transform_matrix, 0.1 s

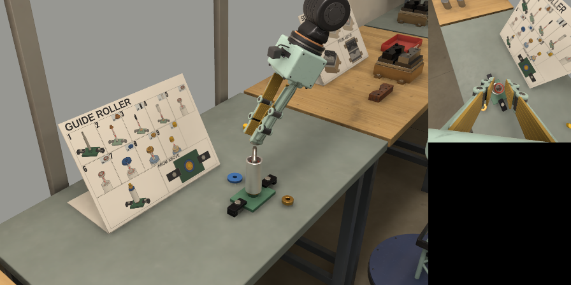R 675 -403 214, 40 -27 -88, -55 -84 1, 33. Camera 1548 197 816, -65 -56 -52, -64 77 -1
matrix: 0.735 -0.548 0.400 0.675 -0.478 -0.837 -0.268 -0.403 0.481 0.006 -0.877 0.214; gripper: 0.033

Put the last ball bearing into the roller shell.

matrix: 0.741 -0.528 0.414 0.680 -0.460 -0.849 -0.259 -0.404 0.489 0.001 -0.872 0.213; gripper: 0.000
